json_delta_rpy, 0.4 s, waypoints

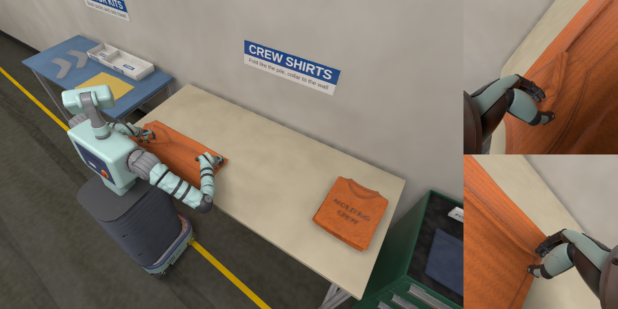R 428 -307 21, 3 0 -100, 100 -2 3, 27, tips 13 20 105, 18 59 106, 4 59 105. L 345 191 27, 2 0 -100, -100 2 -2, 30, tips 13 -18 104, 18 -61 105, 3 -61 105. Base. Camera -301 -977 1317, 50 39 -77, 58 -82 -3

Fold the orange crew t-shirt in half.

{"right": {"position": {"x": -30.7, "y": 0.2, "z": 0.1}, "rotation": {"roll": 0.0, "pitch": 1.5, "yaw": 0.0}, "thumb": {"thumb_x": -0.1, "thumb_y": 0.4, "thumb_z": 0.1}, "index": {"index_x": 0.0, "index_y": -0.3, "index_z": -0.1}, "middle": {"middle_x": 0.0, "middle_y": -0.1, "middle_z": 0.0}}, "left": {"position": {"x": -39.6, "y": -7.0, "z": 1.3}, "rotation": {"roll": 0.2, "pitch": 6.6, "yaw": 0.2}, "thumb": {"thumb_x": -0.1, "thumb_y": -0.2, "thumb_z": 0.0}, "index": {"index_x": 0.0, "index_y": 0.2, "index_z": 0.0}, "middle": {"middle_x": 0.0, "middle_y": 0.4, "middle_z": 0.0}}, "base": {"forward": 0.0, "left": 0.1, "turn_left": 0.0}}
